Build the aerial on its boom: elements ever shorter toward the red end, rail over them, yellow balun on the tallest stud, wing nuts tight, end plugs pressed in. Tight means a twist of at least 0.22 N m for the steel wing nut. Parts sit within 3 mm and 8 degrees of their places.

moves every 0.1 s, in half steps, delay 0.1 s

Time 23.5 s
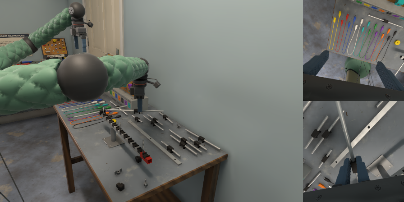C523 R486616497501600501503501400015e457539376 L396559582500600500561500420110e294560627

R383484491499438502500e499494496
R386490497499444502500
R393496499500454500500
R407502500500468500500
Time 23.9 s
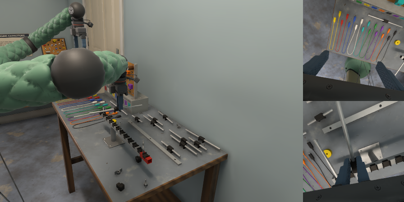C523 R462614496501600500545500411015e457536371 L396559582500600500561500420110e294559627

R436510501500484502500
R461514501
R481508498
R493500498
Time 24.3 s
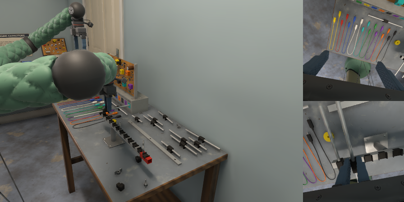C523 R450616497500600500554500416015e457537372 L397559582500600500561500420110e294559627

hold
hold
R500510498
R500520500e502512518
R500520498
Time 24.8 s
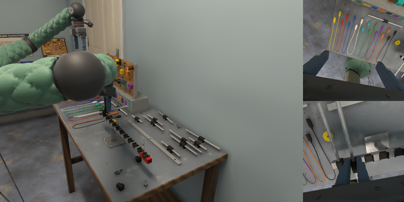C523 R450618497500600500554500416015e457538372 L396558582500600500561500420110e294559627

R500512498
hold
R498502499500500498510
R498500499500500498508
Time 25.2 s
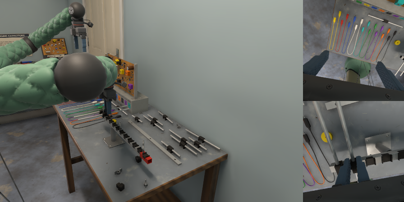C523 R450621497500600500554500416015e457539373 L396559582500600500561500420110e294559627

hold
R500498498
R500492498
R498470499502506501500
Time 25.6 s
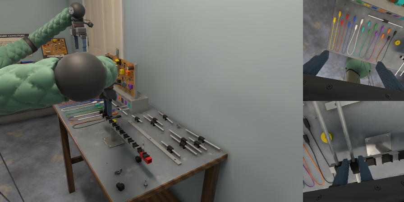C523 R450621497501600500554500416023e457539373 L397559582500600500561500420110e294559627

R498450507502516501500
R499450531504532501500
R498462560507544502497
R501486580507554502500e495500580
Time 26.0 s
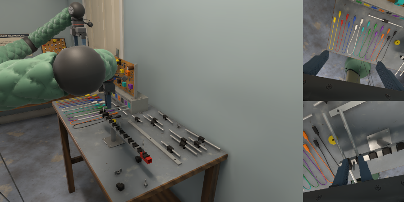C523 R450612502500600502538502408023e457535375 L396558582500600500561500420110e294559627

R504506592507560502500e493506590
R505520596508562500500
R504526592510560498500
R503532588510560498500
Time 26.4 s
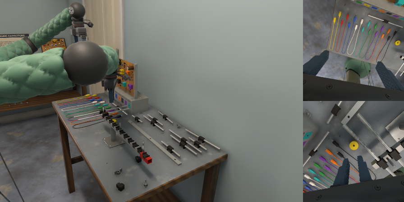C523 R451615522501600507494507400020e455535392 L397559582500600500561500420110e294559627

R504534585510560498500
R504538585509560496497
R506540585509560494500e474520597
R506544585509560494500e469522600
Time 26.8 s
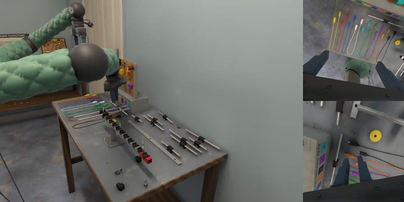C523 R453625544508599512446514417020e451539415 L396559582500600500561500420110e294559627

R507546579509560494500
R507542562507550494500
R507538546505540495500
R506534523503524495500
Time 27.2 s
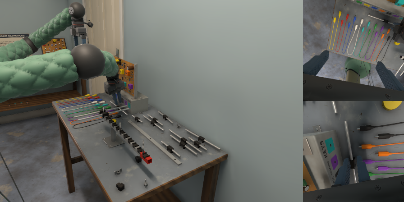C523 R454633558515598511421519441017e446542428 L396559582500600500561500420110e294559627

R504530507
R504516499
R501504498
hold
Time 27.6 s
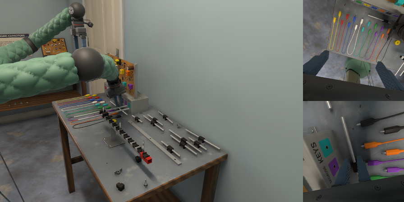C523 R456639560518598511418521447017e444545433 L397559582500600500561500420110e294559627

hold
R500512500
R505528503500498500500
R505526503
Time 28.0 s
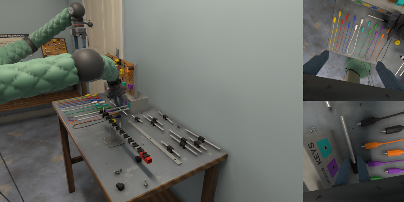C523 R456642561518598511418521447017e444546433 L396558582500600500561500420110e294559627

R502516501
R500506498
R497500497500500500483
hold
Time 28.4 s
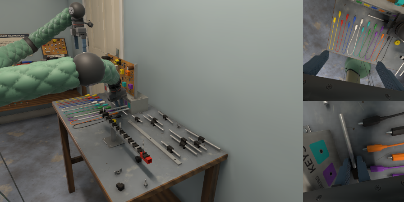C523 R457645561517598511418521446017e444549435 L396559582500600500561500420110e294559627

hold
hold
hold
hold
R498492499
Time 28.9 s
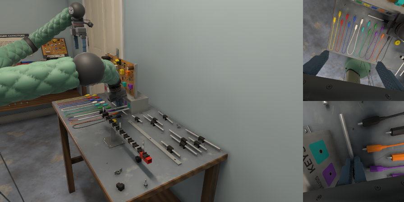C523 R457645561517598511418520446006e444550435 L396559582500600500561500420110e294559627

R495466495
R489436488502496500500
R484408477502478500500
R483394463500458500500
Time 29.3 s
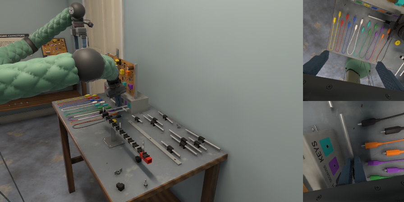C523 R455636560517598512420521443006e444545432 L397559582500600500561500420110e294559627

R488398441498446500500
R495408419498440500500
R502424405500438502500e531482398
R503436394500436502500
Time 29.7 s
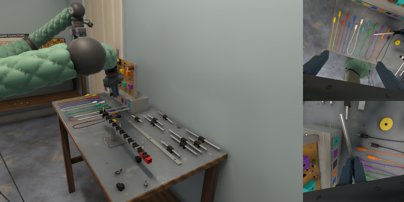C523 R453616546512598518449521416006e449535415 L396558582500600500561500420110e294559627

R506446388498436500500
R507458383498436500500
R508472381499438502500
R511482376499438502500e516530387
